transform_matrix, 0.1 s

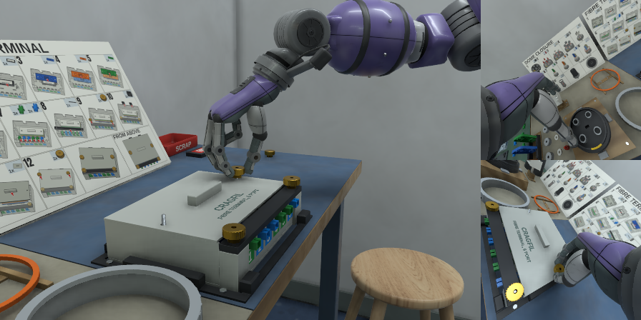R 423 -157 74, -1 -1 -100, 78 62 -1, 15, tips 15 31 124, 24 61 125, 6 61 125, -10 42 56. L 412 353 255, 0 0 -100, -100 0 0, 96, tips 15 12 123, 21 -106 124, 4 -106 125, -13 -107 122. Base. Camera 156 400 245, 41 -88 -25, -91 -42 -1
right matrix: -0.621 0.784 -0.007 0.423 0.784 0.621 -0.006 -0.157 0.000 -0.009 -1.000 0.074; gripper: 0.015; thumb: 0.015 0.031 0.124; index: 0.024 0.061 0.125; middle: 0.006 0.061 0.125; ring: -0.010 0.042 0.056
left matrix: -0.001 -1.000 0.000 0.412 -1.000 0.001 0.000 0.353 0.000 0.000 -1.000 0.255; gripper: 0.096; thumb: 0.015 0.012 0.123; index: 0.021 -0.106 0.124; middle: 0.004 -0.106 0.125; ring: -0.013 -0.107 0.122
base: 0.000 0.000 0.000

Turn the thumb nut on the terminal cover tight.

right matrix: -0.159 0.987 -0.002 0.423 0.987 0.159 -0.006 -0.157 -0.006 -0.003 -1.000 0.074; gripper: 0.000; thumb: 0.017 0.041 0.121; index: 0.023 0.055 0.123; middle: 0.006 0.056 0.123
left matrix: -0.001 -1.000 0.000 0.411 -1.000 0.001 0.001 0.353 -0.001 0.000 -1.000 0.255
